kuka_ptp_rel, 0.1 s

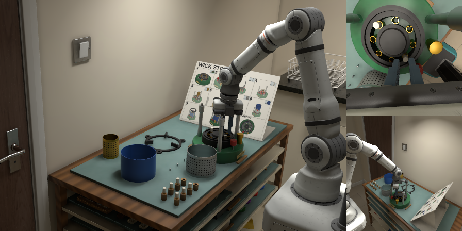R joints 17 15 121 0 44 38, 468 -123 130, 0 -1 -100, -81 -59 0, 17. Torso joints 508. Base. Camera -226 1359 815, 50 -79 -36, -83 -55 5

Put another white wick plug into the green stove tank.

PTP_REL {A1 -1.53, A2 -0.12, A3 -2.15, A4 0.65, A5 2.58, A6 1.14}
GRIP(24.3)
